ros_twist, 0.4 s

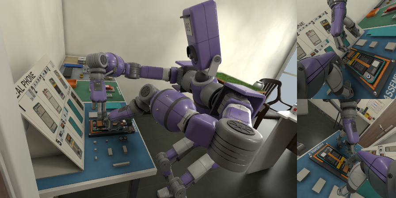R 585 -54 64, 0 -16 -99, 0 99 -16, 74, tips 15 3 124, 24 91 125, 6 92 125, -10 40 66. L 525 65 32, 3 0 -100, -93 37 -3, 25, tips 16 -19 106, 16 -74 108, 6 -44 75, -10 -40 66. Base. Camera 643 568 442, -38 -82 -42, -93 34 17

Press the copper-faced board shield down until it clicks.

right_twist: {linear: {x: 0.001, y: 0.001, z: 0.001}, angular: {x: 0.00, y: 0.00, z: 0.00}}
right_gripper: {position: 0.074}
right_thumb: {thumb_x: 0.000, thumb_y: 0.000, thumb_z: 0.000}
right_index: {index_x: 0.000, index_y: 0.000, index_z: 0.000}
right_middle: {middle_x: 0.000, middle_y: 0.000, middle_z: 0.000}
right_ring: {ring_x: 0.000, ring_y: 0.000, ring_z: 0.000}
left_twist: {linear: {x: -0.035, y: 0.045, z: -0.003}, angular: {x: -0.01, y: 0.01, z: 0.67}}
left_gripper: {position: 0.024}
left_thumb: {thumb_x: 0.000, thumb_y: 0.000, thumb_z: 0.000}
left_index: {index_x: 0.000, index_y: 0.000, index_z: 0.000}
left_middle: {middle_x: 0.000, middle_y: 0.000, middle_z: 0.000}
left_ring: {ring_x: 0.000, ring_y: 0.000, ring_z: 0.000}
cmd_vel: {linear: {x: 0.000, y: 0.000}, angular: {z: 0.000}}
